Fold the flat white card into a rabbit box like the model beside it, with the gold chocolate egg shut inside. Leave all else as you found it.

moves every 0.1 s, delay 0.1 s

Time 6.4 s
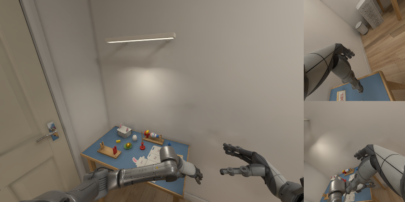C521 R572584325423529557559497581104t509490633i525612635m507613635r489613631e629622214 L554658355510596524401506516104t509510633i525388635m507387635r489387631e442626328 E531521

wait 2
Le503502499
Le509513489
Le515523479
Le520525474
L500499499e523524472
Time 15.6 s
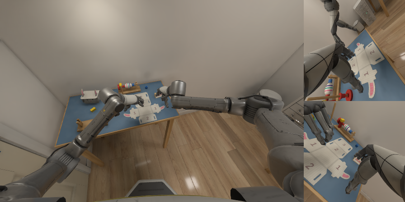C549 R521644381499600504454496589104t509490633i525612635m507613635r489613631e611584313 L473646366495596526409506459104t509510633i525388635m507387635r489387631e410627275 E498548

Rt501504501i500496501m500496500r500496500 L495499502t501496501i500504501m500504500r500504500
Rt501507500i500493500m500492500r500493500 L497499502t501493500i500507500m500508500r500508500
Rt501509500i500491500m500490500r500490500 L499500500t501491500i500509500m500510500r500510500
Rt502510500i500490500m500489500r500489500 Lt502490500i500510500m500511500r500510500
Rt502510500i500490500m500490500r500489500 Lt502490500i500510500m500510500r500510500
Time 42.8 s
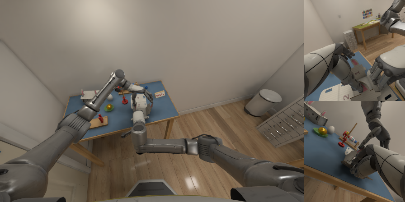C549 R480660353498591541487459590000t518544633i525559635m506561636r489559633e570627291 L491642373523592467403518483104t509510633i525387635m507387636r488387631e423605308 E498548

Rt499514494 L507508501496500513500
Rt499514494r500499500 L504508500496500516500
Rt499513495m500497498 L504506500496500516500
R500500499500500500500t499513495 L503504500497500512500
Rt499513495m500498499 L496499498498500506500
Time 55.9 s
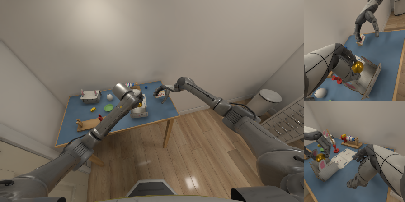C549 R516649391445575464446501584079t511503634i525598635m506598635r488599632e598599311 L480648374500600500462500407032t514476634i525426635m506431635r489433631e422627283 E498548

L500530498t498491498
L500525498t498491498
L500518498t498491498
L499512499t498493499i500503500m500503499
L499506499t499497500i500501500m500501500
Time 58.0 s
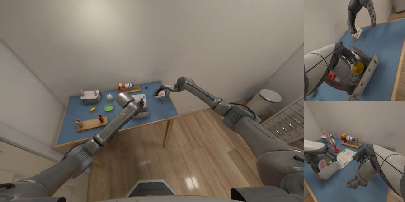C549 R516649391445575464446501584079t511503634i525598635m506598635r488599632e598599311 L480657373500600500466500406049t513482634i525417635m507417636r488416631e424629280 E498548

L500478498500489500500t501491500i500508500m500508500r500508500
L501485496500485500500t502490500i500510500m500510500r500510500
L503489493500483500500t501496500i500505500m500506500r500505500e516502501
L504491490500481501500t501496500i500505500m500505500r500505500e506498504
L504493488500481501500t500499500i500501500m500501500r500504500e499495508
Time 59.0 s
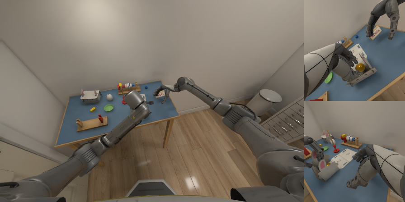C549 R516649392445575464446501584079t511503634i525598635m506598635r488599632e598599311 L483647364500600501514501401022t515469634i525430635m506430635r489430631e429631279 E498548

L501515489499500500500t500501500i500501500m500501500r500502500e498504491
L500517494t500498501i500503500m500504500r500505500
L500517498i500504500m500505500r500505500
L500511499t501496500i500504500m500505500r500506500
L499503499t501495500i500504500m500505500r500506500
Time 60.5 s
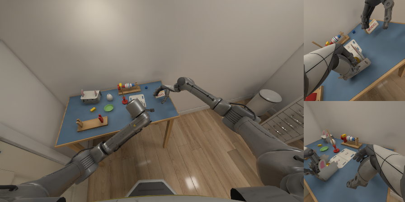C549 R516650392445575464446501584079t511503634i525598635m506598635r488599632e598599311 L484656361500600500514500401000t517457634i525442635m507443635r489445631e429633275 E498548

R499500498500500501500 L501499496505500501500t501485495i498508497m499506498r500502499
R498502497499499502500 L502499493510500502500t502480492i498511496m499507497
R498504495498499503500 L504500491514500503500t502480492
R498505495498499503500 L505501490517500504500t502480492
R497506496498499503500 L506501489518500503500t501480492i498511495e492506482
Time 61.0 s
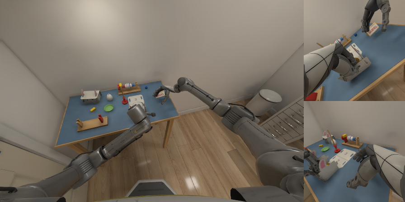C549 R516651390443572461445500583079t511503634i525598635m506598635r488599632e597600311 L485656359497599516514516402000t517456634i525442635m506444635r488445631e427636268 E498548

R497507496497499504500 L506502488518500503500t501481492
R497507495497499504500 L505503489518500503500t501481492
R497506494497499504500 L505503489518500503500t501481492m500507496
R497505495497499504500 L506503488518500504500t501481492
R497505495498499503500 L507504488519501504500t501481492e495502490
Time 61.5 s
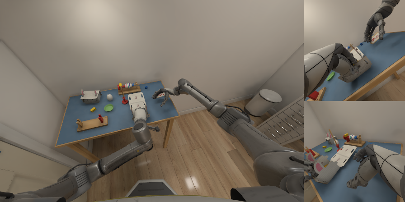C549 R514655388438566456443501582079t511503634i525598635m506598635r488599632e592603311 L488656354491588547512548413000t518456634i525442635m507444635r488445631e424639258 E498548

R495505495498499503500 L506504489518501503500t501481492e495501494
R494504495 L505504491515500503500t501481492e498501496
R491501495499499501500 L503503493510500502500t501481492
R488500494 L502501496506501501500t501481492
R481498493 Lt501481492
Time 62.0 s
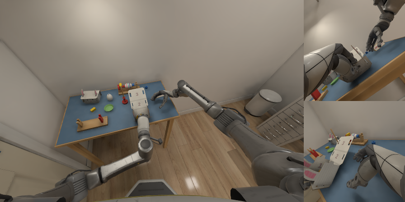C549 R511657386436562453441501581079t511503634i525598635m506598635r488599632e589605311 L491658351486571569508570429000t518456634i525442635m507444635r488445631e423639255 E498548

R474498493 Lt501481492
R478497495 L499499500498500499500t500481492
R490497497501499500500 L499498500496500499500t500481492
R498497498501498500500 L499497502492500498500t500481492
R501497499501497499500 L499496504488499498500t500481492
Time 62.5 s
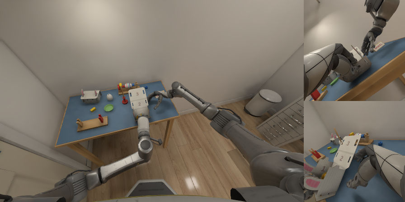C549 R502656384437562453440500580079t511503634i525598635m506598635r488599632e587606311 L491658351488574566508567427000t518456634i525442635m507444635r488445631e423639255 E498548

R500497500501495499500 L499496505484499497500t500481492
R500497500501495499500 L499496505482500496500t500481492e508499510
R500498499501495498500 L498495506482500496500t500481492
R500498499501495498500 L498495506482500497500t500481493
R499498498502495499500 L499496506483500497500t500481493
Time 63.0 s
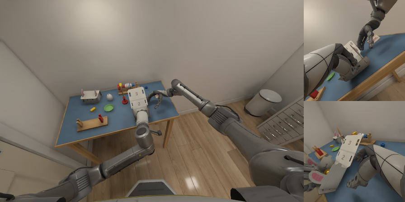C549 R503656384443564449434501575079t511503634i525599635m506598635r488599632e583603314 L490657353493591540512541410000t517456634i525442635m507444635r488446630e428639260 E498548

R498500498502496499500 L499497506483500497500t500480492r500501500e506493523
R497501497501496498500 L499496506482500497500t500480492i498510496m499506497e499488532
R496502496501496498500 L498497507482500497500t500479491e501487531
R495502495502496498500 L498498507483500497500t500479491r500501500e506490525
R495501494503496498500i501498500 L498497506484500497500t500479491e505489525
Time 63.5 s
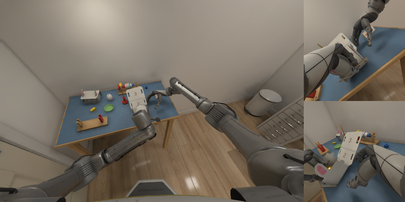C549 R502657383448567446428501570080t511503634i524600635m506598635r488599632e580601316 L490656356499600508514509401000t517458634i524443635m507445635r489447630e430634272 E498548

R493500492503495498500 L499497505485500497500t500479492m499505498e498486527
R490499491504493497500i501498500 L499498505487500498500t500478491r500501500e498487524
R490498489504493497500 L498499504491500499500t500478491
R493497486503494497500 L498499502494500499500t500478491
R497497485502496498500 L499499501496500499500t500478491r500501500
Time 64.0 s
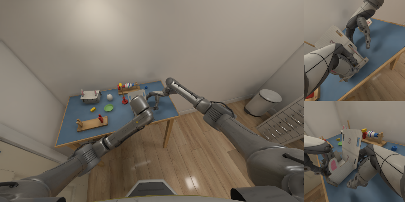C549 R498658379457572446422501562079t511503634i525598635m506598635r488599632e580601316 L490656357503599486513486402000t517458634i524443635m506445635r489448630e431630281 E498548

R500497485502497499500 Lt500478491
R501497487 Lt500478491
R501497488i501499501 Lt500478491r500502499
R500498491 Lt500478491m500504498
Ri501496501 Lt500478491
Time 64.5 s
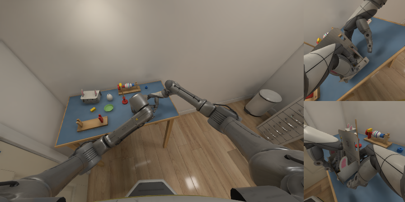C549 R498656373460574446420500560081t511503634i524602635m506598635r488599632e585603313 L490656357504598483513483402000t517458634i524443635m506446635r488450630e431629282 E498548

Ri501494501 Lt500478491
Ri501494501 Lt500478491
Ri502493500 Lt499478491m500503498
R498499500500497500500 Lt499489496i499505498m500502499
R495499503500494500500i502494500 Lt500499500i500499500m500501500
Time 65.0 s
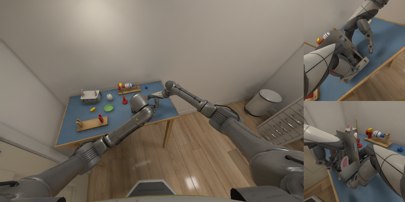C549 R498657373460574446420500559080t511503634i525600635m506598635r488599632e584603314 L490656357504598483513483402000t517458634i524443635m506446635r488450630e431629282 E498548

R493499506500492500500i501495501 L499498500t500501500m500499500r500499500
R491499508500491500500 L499498500i500499500
R492498507500492500500 L499497500i500499500m500498500r500498500
R493497504500494500500i499502500 L499495499501500500500t500500499i500499500m500498500r500498500
R496495502501496499500i499504499 L500489497503496501500t499504499i500495500m500495500r500494500
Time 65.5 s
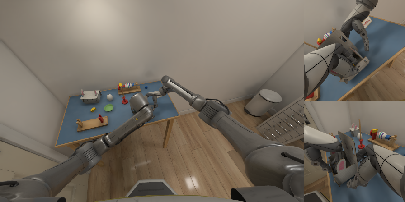C549 R495656376468574441412500548077t511503634i526594636m506598635r488599632e570597320 L490655358504599483513483402001t517460635i524441635m506444635r488449630e431629282 E498548

R497492501 L501479496507491503500t499509499i500491500m500489500r500488501e501497506
R498489500501499499500 L502477494511489503500t499508500i500491500m500489500r500490500e500497505
R498485499 L502484493512490503500t499504501i500495501r500489501
R498482499501499500500e503491505 L502493491513492503500m501497501r500493501
R499480499501499500500 L503499489514494503500r500495501
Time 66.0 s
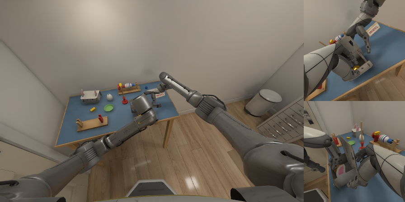C549 R493651377471575441411501545079t511503634i525598635m506598635r488599632e570594322 L490647356501600501529500404020t515468634i524431635m506432635r488434631e432630281 E498548

R499479499 L503502486515495502500
R499478499500499500500 L504503483516495502500
R498478499501499500500 L505503483516496502500
R498479500 L505504483516496502500
R499482500 L504504484514497501500
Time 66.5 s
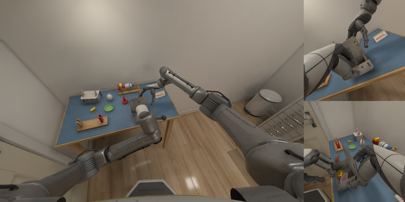C549 R492641378472576441410500543079t511503634i525598635m506598635r488599632e574590324 L492647350495595530537529412020t515468635i524432636m507432636r488431631e430635271 E498548

R499485499500499500500 L504503487512497501500e496504491
R499490498 L502502491509498501500
R500495499
L500500498
hold
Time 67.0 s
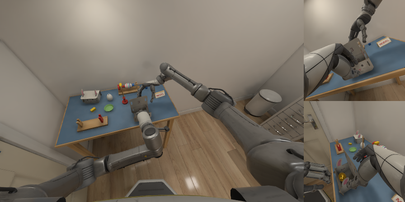C549 R492635378473576441409500543079t511503634i525598635m506598635r488599632e575589325 L493648346493589544540544419020t515468635i524432636m507432636r488431631e429636268 E498548

hold
hold
hold
R499498498
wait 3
R500499498 L501509502508499501500
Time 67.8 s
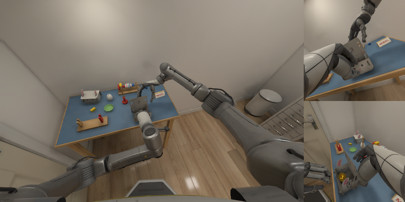C549 R492635378473576441409500542079t511503634i525598635m506598635r488599632e575589325 L493648346493589544540543419020t515468635i524432636m507432636r488431631e429636268 E498548

R501499496 L503519504515498502500
R501499495501501500500 L502522506514498502500
R502499494 L500518508509498501500
R503500490502500498500 L499511507505499500500
R505500484505499497500 L499505505
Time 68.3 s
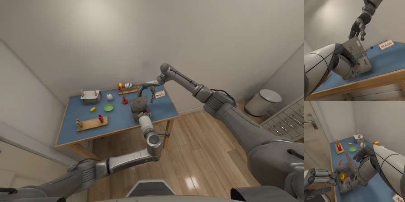C549 R493635376472577442410500543079t511503634i525598635m506598635r488599632e579590323 L494657350488579560541559430020t515468635i524432636m507432636r488431631e430637267 E498548

R507502477510498495500
R508505472514497494500e532504488
R508511471516497493500
R507516474516496493500 L500498497m500499500
R505518479514496494500 L502493489e500500500
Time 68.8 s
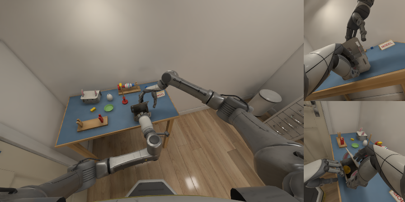C549 R497639365484591461408500540080t511503634i525599635m506598635r488599632e595594316 L493658351489579561541559431020t515468635i524432636m507432636r488431631e429637267 E498548

R504517483512497495500i499499501 L504487480e500501497
R502513488509498496500 L502485480499501500500
R501508492506499498500 L498486485499502500500
R500506496503499498500 L494487489498504500500
R500505497502499498500 L491487491498506500500
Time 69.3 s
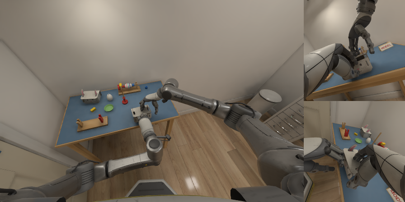C549 R499647359491597478407500536080t511503634i524599636m506599635r488599632e599597312 L494651343490580560539558429020t515468635i524432636m507431635r488431631e426637265 E498548

R500504498502500499500 L489487492497507500500
R500504497502500499500 L489488492497508500500
R501504497502500499500 L490489493497507500500
R501504497m500499501 L492491494498505500500
R501504498500499499500 L495495497
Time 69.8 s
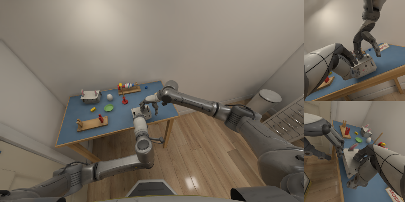C549 R499648359492598482407499536080t511503634i524598636m506600635r488599632e600599311 L489645339498583556529554421020t515468635i524432636m507431635r488431631e415635263 E498548

hold
Ri501500499
R500502498r500501499
R500499498 L499499499500501500500i501499500r500499500
R500486499m501498501 L497496499t499504500i501496500m500496500r500496500e494497505
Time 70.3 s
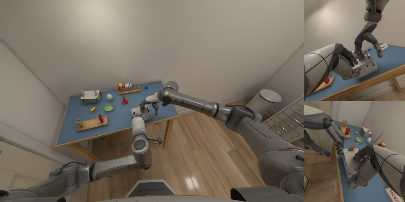C549 R499648358493598482406499535080t511503634i525598635m506600635r488599631e600598311 L488645338499583556528554420020t515468635i525431636m507431635r488431631e414635263 E498548

R501471500 L495492498499502500500t499507500i500492500m500492500r500492500
R502465502r500500501 L493490498498504500500t498510500i500490500m500490500r500490500
R504468502499501500500m499501500 L493489498498504500500t498511500i500489500m500489500r500489500
R512475503497504503500 L492488498499504500500t498511499i500489500m500489500r500489500
R520482505496508505500 L492487499499504501500t499509499i500491500m500491500r500491500
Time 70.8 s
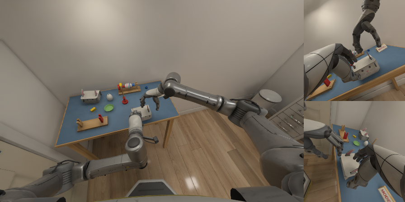C549 R502633360491598481407499538079t511503634i525598635m506598636r489600632e604591314 L485640338502585553523552417048t513481635i525417636m507417636r488417631e409632264 E498548

R528486506494511508500 L491487499498505501500
R533488507493513510500 L492487498498505500500
R536489508492514511500 L492488498498504500500
R535490507492514510500 L492489499499503500500t500501500e487491505
R531492506493512508500 L493490499499503500500
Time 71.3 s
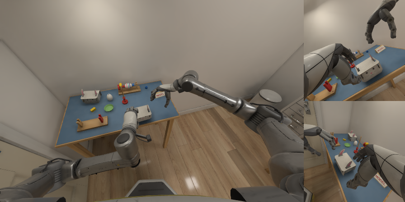C549 R517627363471592474418491557079t511503634i525598635m506599636r489600632e616591305 L481634337506586550516549414058t513486634i525412636m507412636r488411631e402629265 E498548

R524494504495510507500 L495492498499503500500
R513497502497506504500
L499498499
L499499499
R499499499
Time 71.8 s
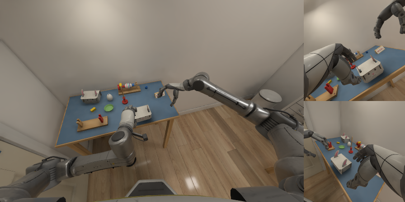C549 R525625365460587472427488567079t511503634i525598635m506599636r489600632e623592298 L479631337507587549514548413059t512487634i525412636m507412636r488411631e398626266 E498548

hold
hold
hold
hold
hold
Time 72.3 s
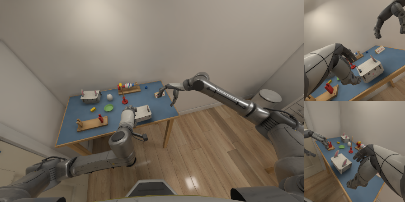C549 R525625365460587472427488567079t511503634i525598635m506599636r489600632e623592298 L479631337507587549514548413059t512487634i525412636m507412636r488411631e398626266 E498548

hold
hold
hold
hold
hold
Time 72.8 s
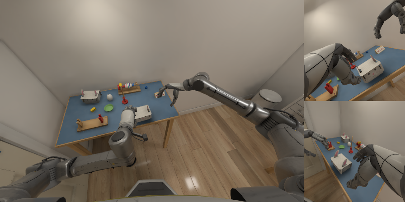C549 R525625365460587472427488567079t511503634i525598635m506599636r489600632e623592298 L479631337507587549514548413059t512487634i525412636m507412636r488411631e398626266 E498548

done
